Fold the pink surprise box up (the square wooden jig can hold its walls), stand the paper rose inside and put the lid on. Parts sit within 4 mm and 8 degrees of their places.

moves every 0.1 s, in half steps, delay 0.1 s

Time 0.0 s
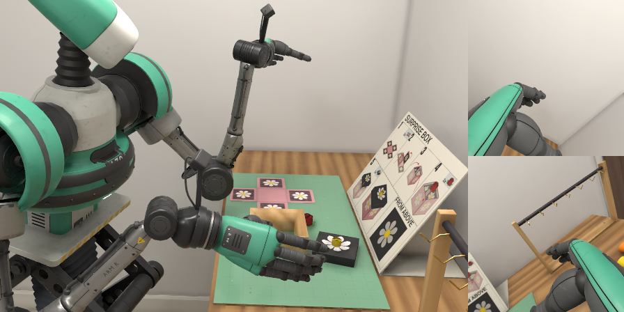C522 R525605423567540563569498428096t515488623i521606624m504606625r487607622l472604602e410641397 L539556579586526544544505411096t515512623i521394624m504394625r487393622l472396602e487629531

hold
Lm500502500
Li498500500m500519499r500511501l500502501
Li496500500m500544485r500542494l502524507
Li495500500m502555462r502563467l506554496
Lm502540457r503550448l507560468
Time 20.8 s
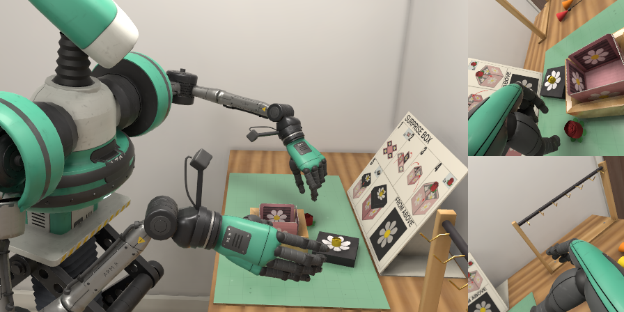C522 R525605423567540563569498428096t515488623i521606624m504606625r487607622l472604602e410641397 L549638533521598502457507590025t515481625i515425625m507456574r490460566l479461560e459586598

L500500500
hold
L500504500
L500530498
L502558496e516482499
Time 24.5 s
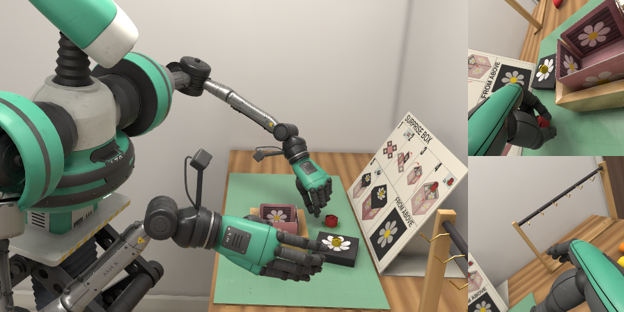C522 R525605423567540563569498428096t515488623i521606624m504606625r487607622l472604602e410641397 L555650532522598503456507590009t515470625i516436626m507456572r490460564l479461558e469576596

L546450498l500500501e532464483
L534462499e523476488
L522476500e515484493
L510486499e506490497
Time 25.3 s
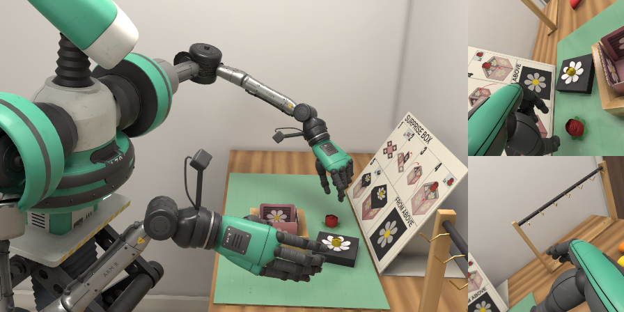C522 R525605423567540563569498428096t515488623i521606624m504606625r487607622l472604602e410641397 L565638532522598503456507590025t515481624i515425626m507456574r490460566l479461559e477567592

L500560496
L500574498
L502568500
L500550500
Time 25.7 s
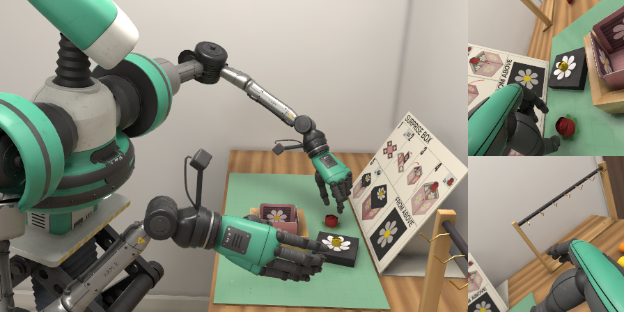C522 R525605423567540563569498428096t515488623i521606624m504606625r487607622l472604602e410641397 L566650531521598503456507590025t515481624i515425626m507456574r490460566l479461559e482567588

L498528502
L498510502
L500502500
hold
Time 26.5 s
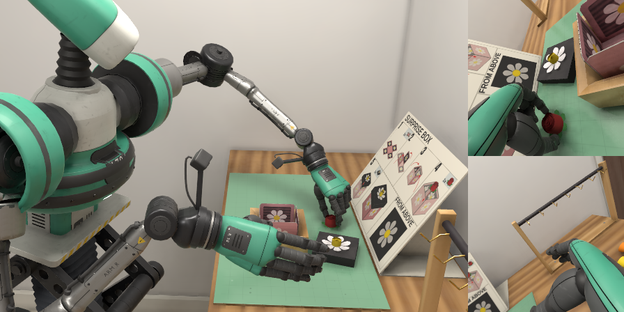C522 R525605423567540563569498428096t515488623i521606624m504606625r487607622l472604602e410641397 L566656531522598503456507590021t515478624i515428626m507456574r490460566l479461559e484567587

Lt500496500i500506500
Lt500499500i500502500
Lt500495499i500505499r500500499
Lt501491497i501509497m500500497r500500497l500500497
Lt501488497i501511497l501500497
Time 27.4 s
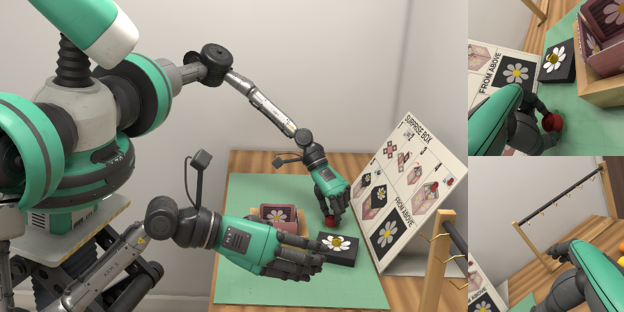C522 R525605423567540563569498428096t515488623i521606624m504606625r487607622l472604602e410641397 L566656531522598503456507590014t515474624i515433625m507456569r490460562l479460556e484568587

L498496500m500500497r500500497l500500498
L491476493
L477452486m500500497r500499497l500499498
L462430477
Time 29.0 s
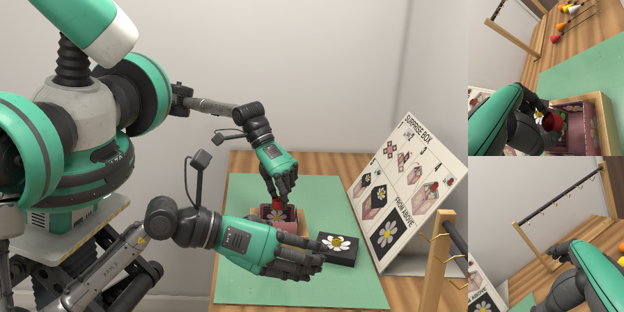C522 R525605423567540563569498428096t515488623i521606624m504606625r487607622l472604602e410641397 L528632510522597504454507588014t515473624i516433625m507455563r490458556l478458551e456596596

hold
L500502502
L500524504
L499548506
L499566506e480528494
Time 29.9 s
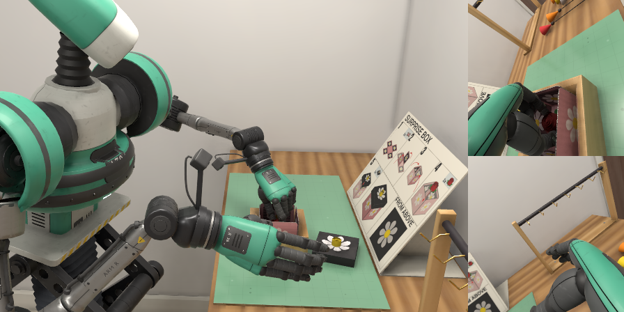C522 R525605423567540563569498428096t515488623i521606624m504606625r487607622l472604602e410641397 L528650511521598504454507588014t515473624i516433625m507455563r490458556l478458551e451605593

L500526498e485530485
L500514500e487522487
L498510500e489520489
L500504500
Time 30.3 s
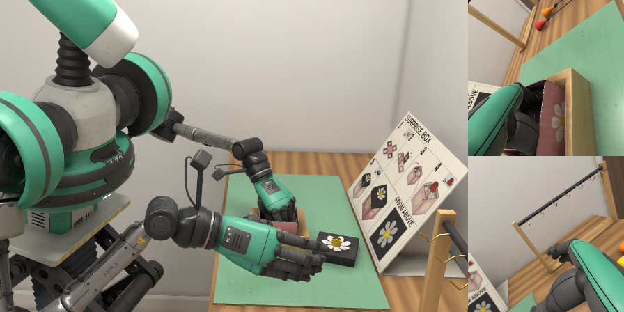C522 R525605423567540563569498428096t515488623i521606624m504606625r487607622l472604602e410641397 L528655511522598504454507588014t515473624i516433625m507455563r490458556l478458551e447612589

hold
hold
hold
Lt500494499i500506499
Lt500501500i500501500
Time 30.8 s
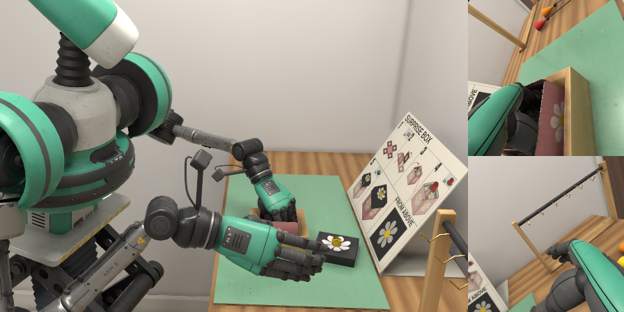C522 R525605423567540563569498428096t515488623i521606624m504606625r487607622l472604602e410641397 L528656511522598504454507588014t515473624i516433625m507455563r490458556l478458551e447613589

Li500499500
Lt500501500i500498500
Lt500501500i500498500
Lt500503500i500498500
Lt500504500i500498500
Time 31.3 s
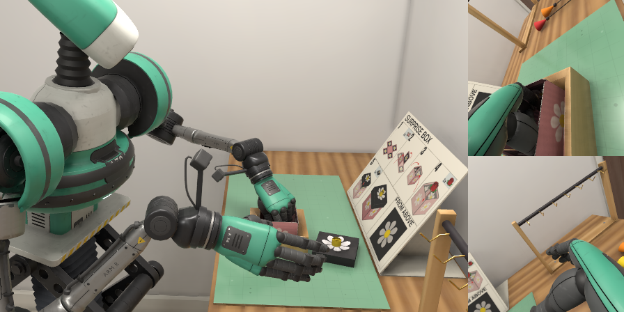C522 R525605423567540563569498428096t515488623i521606624m504606625r487607622l472604602e410641397 L528656511522598504454507588018t515476624i515430626m507455563r490458556l478458551e447613589

hold
Lt501502500
hold
L498498502
L498494504e491510493
L498488502e487520487
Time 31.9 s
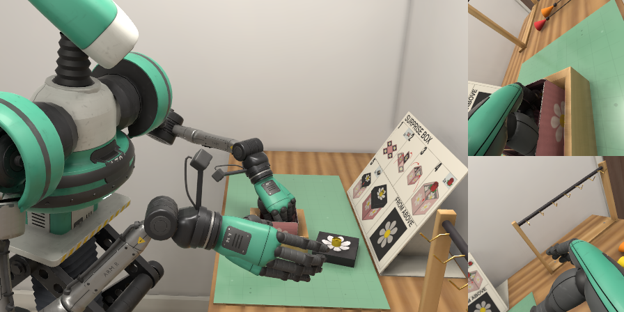C522 R525605423567540563569498428096t515488623i521606624m504606625r487607622l472604602e410641397 L528655511522598504454507588022t515479624i515428626m507455563r490458556l478458551e446614588

L498478500e491518487
L500458500m500500501r500500501l500500501
L500434500i500499500m500501505r500500503
L502418500t499500500m500501506r500501503l501502505
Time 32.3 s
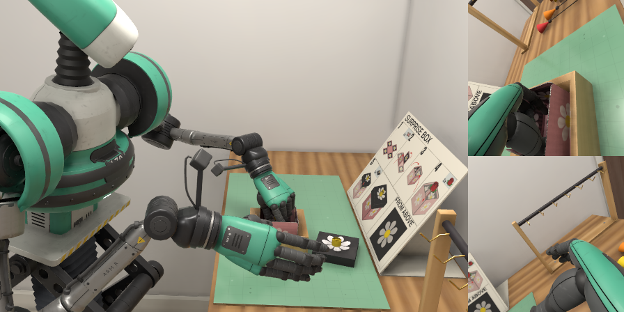C522 R525605423567540563569498428096t515488623i521606624m504606625r487607622l472604602e410641397 L527649511522598504454507588023t516479624i515428626m507455563r490458557l478458552e446615587

L502412500m500500506r500502507l500501504
L500432500m499500506r500501505e527482508
L500466500m499500505l500500502e515488507
Lr500500502
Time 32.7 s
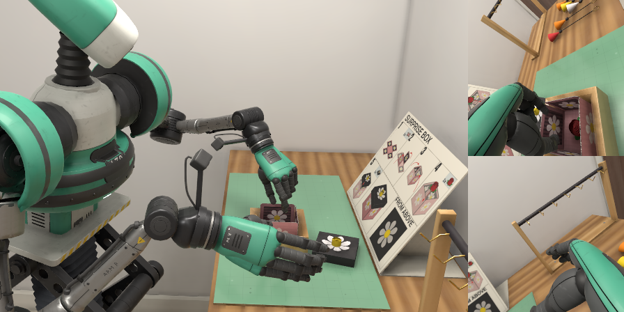C522 R525605423567540563569498428096t515488623i521606624m504606625r487607622l472604602e410641397 L527634511522597504454507588023t515479624i515427626m506456570r490460563l478460556e451613588

Lm500500502r500500502l501500502
Lr500500502
L506496499498498502500t500499500i500502500l501501502
L519488494495494506500t500495499i500506499m500500499r500500499l501501501
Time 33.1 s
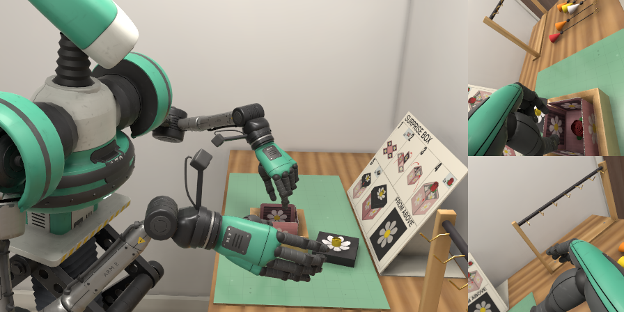C522 R525605423567540563569498428096t515488623i521606624m504606625r487607622l472604602e410641397 L528633511522598504454507588023t515479624i515427626m506456574r490460565l478460558e451612589

L531490491491488513500t500498500i499502500m500500501r500500501l500501501
L541498488484482519500t500498500i500502500m500500501r500500501
L547508486480478522500t501495500i501506499m500500499r500500499l500500499e540516477
L553512487480478524500t500500501i500502499m500499500r501500500l501500500e535556445
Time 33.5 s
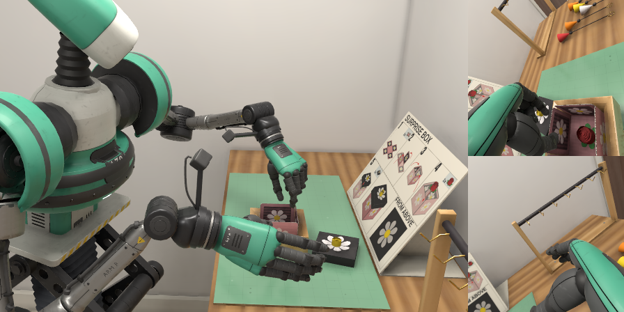C522 R525605423567540563569498428096t515488623i521606624m504606625r487607622l472604602e410641397 L533632509513599498446508584018t515477624i515430625m506457574r490460566l478461559e458611588

L554514485480478524500i499498500m500500501r501500500e530590408
L554514483480478522500t500503500i499496501m500500501r500500501l500500501e528592388
L554516483480478522500e530576384
L554514483480476524500e532558384
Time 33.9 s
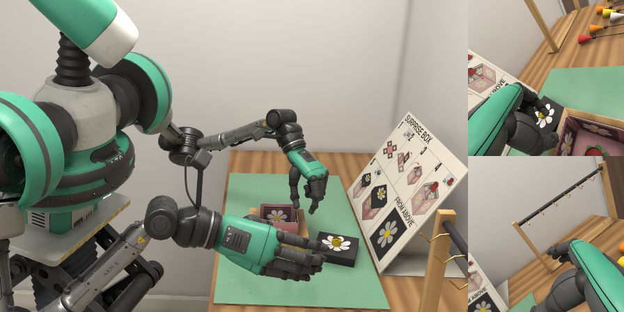C522 R525605423567540563569498428096t515488623i521606624m504606625r487607622l472604602e410641397 L544635506497599484431509572018t515476625i515430625m506456575r491460566l479461559e466626571

L554516483482476524500e532542386
L554516485482478522500e534526391
L549514486482478522500e531512400
L545514488484480521500e528502414
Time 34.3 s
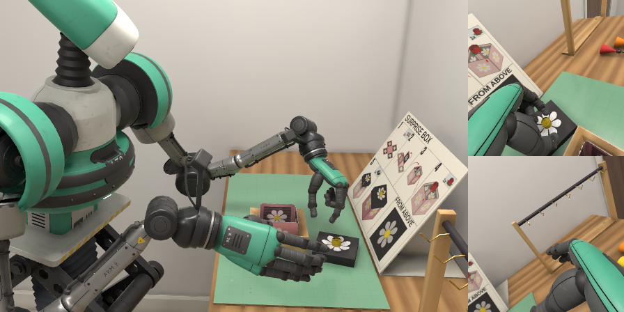C522 R525605423567540563569498428096t515488623i521606624m504606625r487607622l472604602e410641397 L555638502483593468419506558019t515477624i515430626m506456574r490460566l478461560e473636547

L535512491489484515500e522496436
L521508494493490509500e514498461
L510502497498494504500e506498480
L504502500
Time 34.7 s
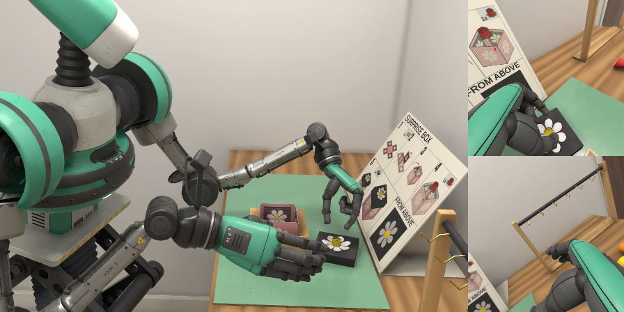C522 R525605423567540563569498428096t515488623i521606624m504606625r487607622l472604602e410641397 L562640499476587456413500549019t515477624i515430626m506456574r490460566l478461560e478635533

hold
hold
hold
L500500502504508496500e505496514
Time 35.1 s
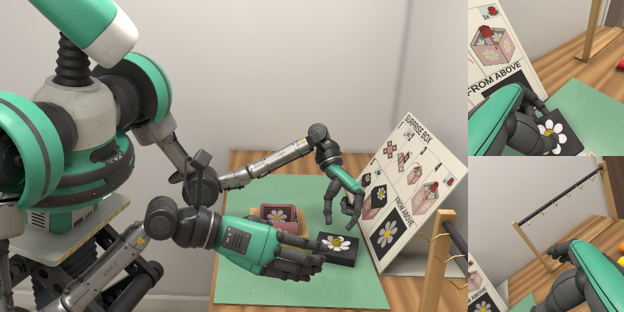C522 R525605423567540563569498428096t515488623i521606624m504606625r487607622l472604602e410641397 L563640499476587456412500548019t515477624i515430626m506456574r490460566l478461560e478635532

L500500502509516495500
L502502502513524491500
L502508500513526489500
L500528500511520491500
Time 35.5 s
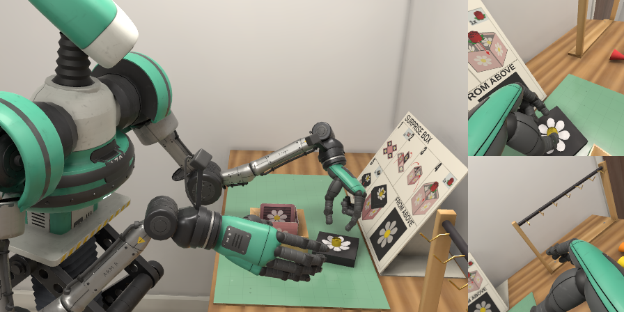C522 R525605423567540563569498428096t515488623i521606624m504606625r487607622l472604602e410641397 L563641500476591467420500561019t515477624i515430626m506456574r490460566l478461560e481633535

L500546502506512497500
L500550502502506498500
L500540502
L498524500
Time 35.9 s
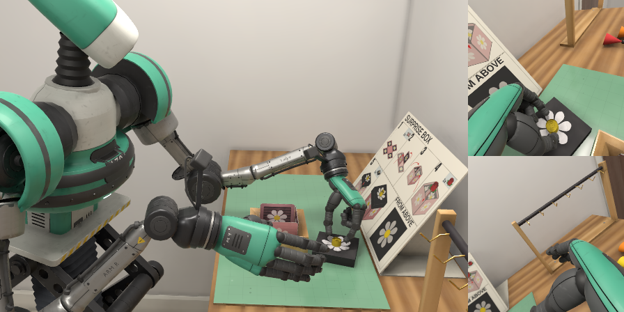C522 R525605423567540563569498428096t515488623i521606624m504606625r487607622l472604602e410641397 L563650500476593471424500565019t515477624i515430626m506456574r490460566l478461560e480633536

hold
hold
Lt500498500i500503500
Lt500495500i500505500
Li500506500
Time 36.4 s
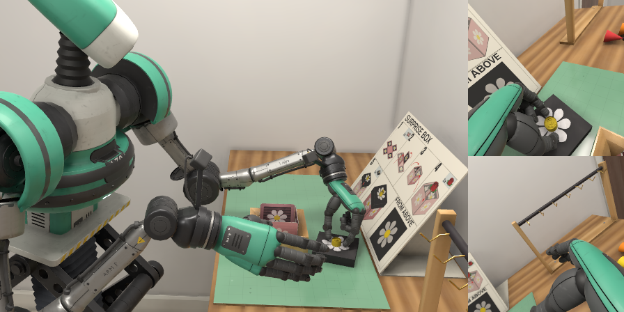C522 R525605423567540563569498428096t515488623i521606624m504606625r487607622l472604602e410641397 L563652500476593471424501565018t515477624i515430626m506456574r490460566l478461560e479634537

Lt500496500i500506500
Lt499496500i500506500
Li500506500
Lt500501500i500502499
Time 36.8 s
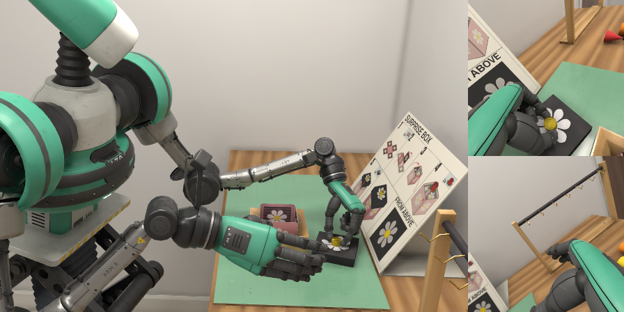C522 R525605423567540563569498428096t515488623i521606624m504606625r487607622l472604602e410641397 L563652500476593471424500565010t515472624i515437626m506456574r490460566l478461560e479634537

Lt500496499i501506498m500500499r500500499l500500499
Lt501491498i502509497m500500497r500500497l501500497
Lt501488497i502511497
Lm500500497r500500497l501499497
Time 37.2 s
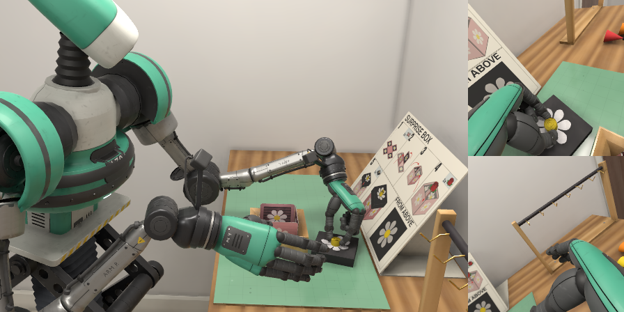C522 R525605423567540563569498428096t515488623i521606624m504606625r487607622l472604602e410641397 L563652500476593471424500565009t515472624i516439625m506456573r490460565l479461559e479634536

Lt501488497i501511497m500500497r500500497l501500497
Lm500500497r500500497l500500498
Lm500500497r500500497l500500498
hold
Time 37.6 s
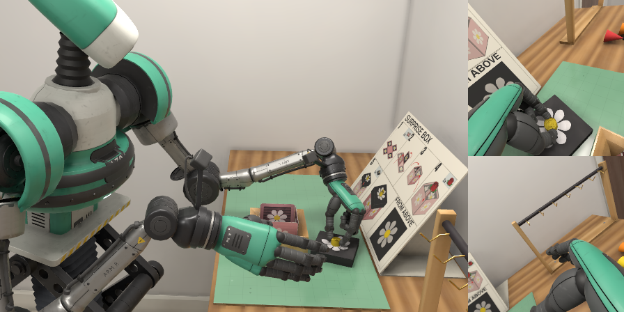C522 R525605423567540563569498428096t515488623i521606624m504606625r487607622l472604602e410641397 L563652500476593471424500565008t515471624i515439626m506456569r490460561l479461555e479634537

L500496500m500500497r500499497l500499498
L500474500
L500450500m500500497l500499498
L500424502m500500497r499499498
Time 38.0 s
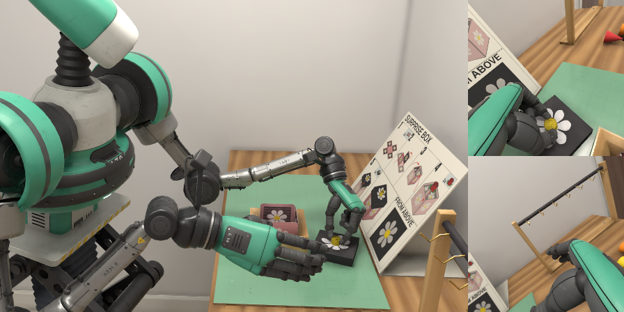C522 R525605423567540563569498428096t515488623i521606624m504606625r487607622l472604602e410641397 L563650500476593471424500565008t515471624i515439626m506456566r490459558l479460553e479634537

L496408504
L479408508500496500500
L459418514498492500500m500499499r500498499l500499499e498504500
L433444526494486497500e464526495
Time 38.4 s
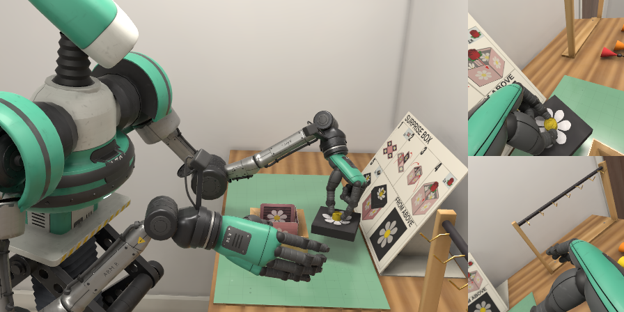C522 R525605423567540563569498428096t515488623i521606624m504606625r487607622l472604602e410641397 L560630501477593471423501563008t515471624i515439626m507456563r490458556l478459551e483631538

L413470532492480495500e436544470
L402490535492478495500e418548454
L402502535492478497500e414542452
L409506534492480499500e417532462
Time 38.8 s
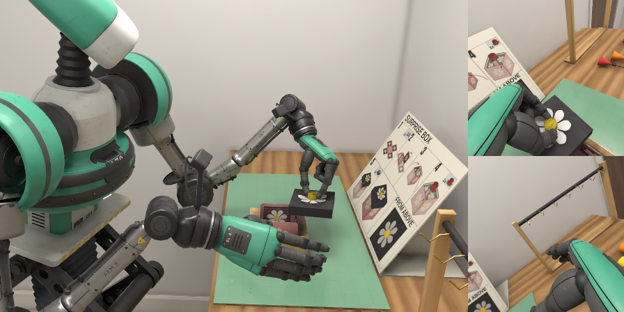C522 R525605423567540563569498428096t515488623i521606624m504606625r487607622l472604602e410641397 L545624507485592464416507553009t515471624i515439626m507455563r490457556l478458551e472639532

L419506531494484499500e426524471
L440504523496488500500
L463502515498494500500
L481502506500498500500
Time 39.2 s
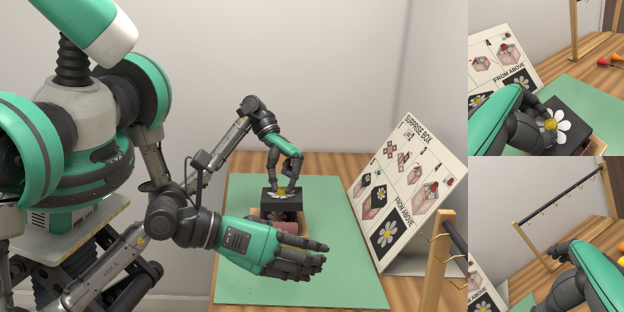C522 R525605423567540563569498428096t515488623i521606624m504606625r487607622l472604602e410641397 L529625513492590458410511541009t515471624i515439626m507455563r490457556l478458550e456644526

hold
hold
hold
L502512502496494502500
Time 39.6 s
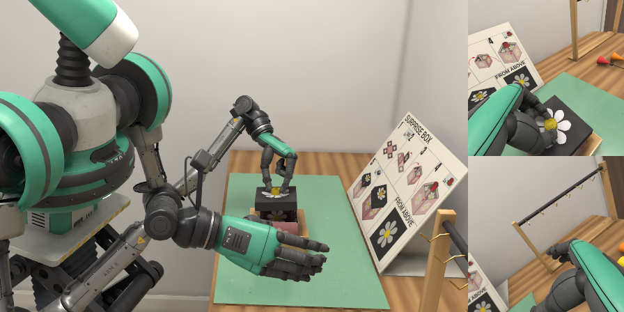C522 R525605423567540563569498428096t515488623i521606624m504606625r487607622l472604602e410641397 L526625513493590458409511541009t515471624i515439626m507455563r490457556l478458550e454645526

L503526506494490503500
L504530504496492502500e468506499
L504528500e471504509
L505518494e483502509
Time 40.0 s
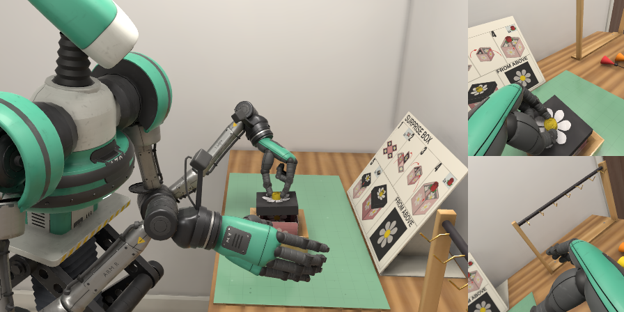C522 R525605423567540563569498428096t515488623i521606624m504606625r487607622l472604602e410641397 L527629514493589455407511536009t515471624i515439626m507455563r490457556l478458550e450645525

L507508491
L509506489509500509500e523498488
L509510491517500518500e538494479
L507516495515500513500
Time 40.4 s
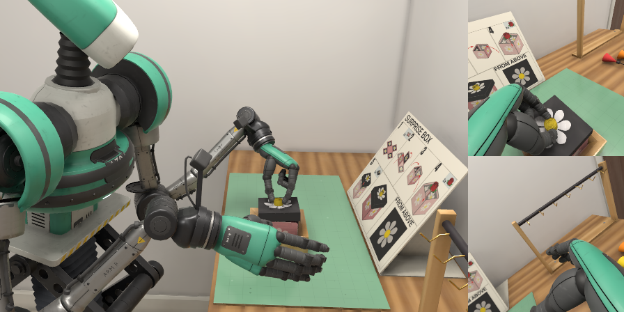C522 R525605423567540563569498428096t515488623i521606624m504606625r487607622l472604602e410641397 L528633513491590457407508536009t515471624i515439626m507455563r490457556l478458550e449645525

L502520500
L498520502e481504512
L498514502e483504515
L498508500e489502511
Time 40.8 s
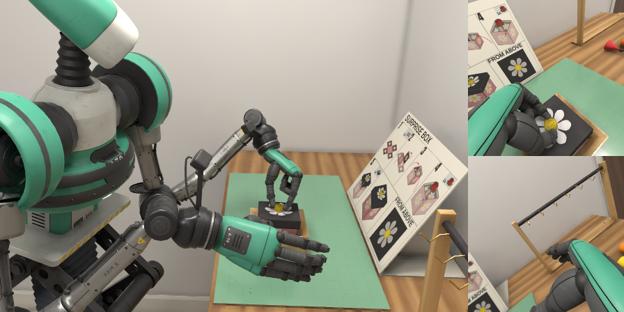C522 R525605423567540563569498428096t515488623i521606624m504606625r487607622l472604602e410641397 L529637512486592463407500536009t515471624i515439626m507455563r490457556l478458550e450645525

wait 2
Lt502491498i501508498
Lt500497499i500503499
Lt500501500i500499500
Lt500501500
Lt500502500i500498500
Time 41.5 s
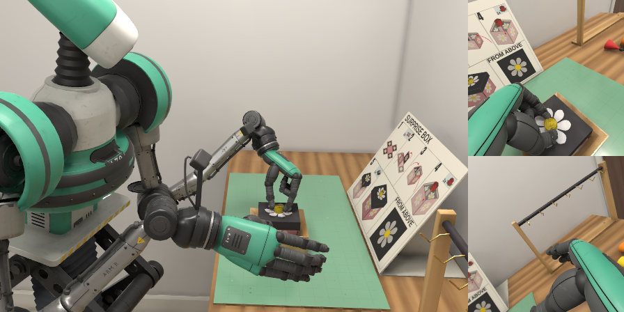C522 R525605423567540563569498428096t515488623i521606624m504606625r487607622l472604602e410641397 L529637512487592463407501536010t515472624i516439625m507455563r490457556l478458550e449645526

Lt500502500i499497500
Lt500506500i499491500m500500502r500501501l500501501
Lt500508500i499489500r500501502l501503503
Lt500509500i500488500m500501507r500502506l500501504
Lt499509501i499489501m500503506r500501504l500501503
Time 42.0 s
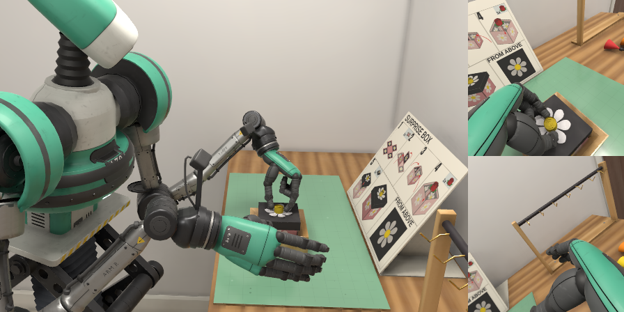C522 R525605423567540563569498428096t515488623i521606624m504606625r487607622l472604602e410641397 L529637512486592463407501536017t515476624i516433624m507455566r490458558l478460553e449645526

L500500500i499491501m500501508r500503504l501501505
L502478502504504498500t500499501i500497501r500501505l501501505
L503454508508508497500t500495499i500501500r500500502l501500502e546494504
L507440531510512495500t500497500i500501500r500500502l500500502e564488528
